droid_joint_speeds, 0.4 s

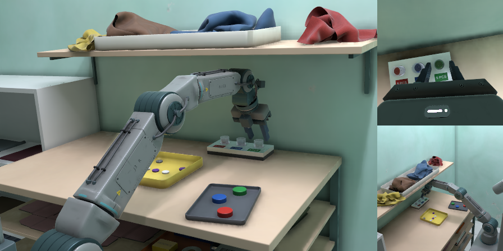R joints 5 47 -3 45 4 58 -2, 822 -85 66, 49 -5 -87, -10 -99 0, 46. Torso joints 279. Base. Camera -459 -610 451, 83 51 -24, 51 -86 -6

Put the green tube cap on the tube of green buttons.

[0.12, -0.69, 0.04, 1.17, 0.04, -0.48, -0.18, 0.59, 0.000, 0.000, 0.000, 0.000]
